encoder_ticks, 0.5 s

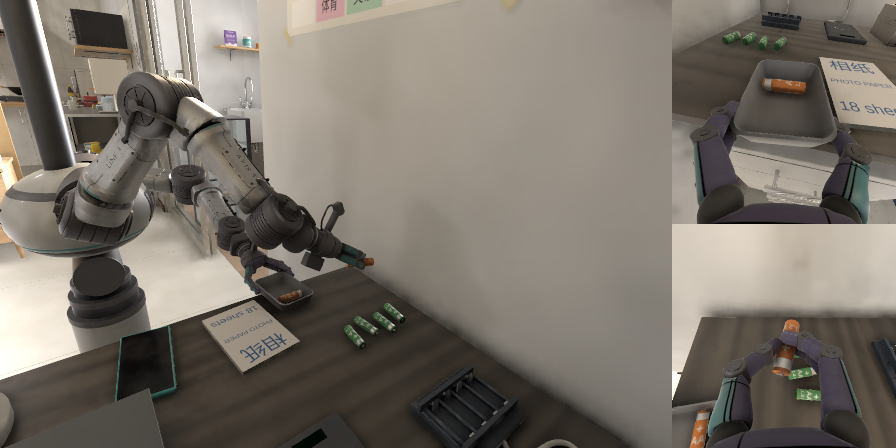R joints 155 25 -48 102 -83 41 134, 365 -460 119, 84 -8 -53, -1 -99 14, 3, tips 0 -7 96, 8 3 94, -8 11 97. L joints 84 -23 70 66 5 8 0, 283 -301 17, 14 -94 -32, -99 -15 0, 67, tips 0 39 97, 8 -40 97, -8 -37 97. Torso joints 91. Camera 29 -843 381, 56 74 -37, 81 -59 4
3807,2333,1497,3207,1106,2519,3576,3,0,-7,96,8,3,94,-8,11,97,3006,1790,2841,2798,2109,2134,2043,67,0,39,97,8,-40,97,-8,-37,97,91

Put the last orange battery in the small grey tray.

3773,2330,1442,3228,818,2889,3494,0,0,1,92,8,1,94,-8,-2,92,3003,1789,2841,2796,2108,2133,2042,52,0,30,98,8,-30,98,-8,-28,98,92
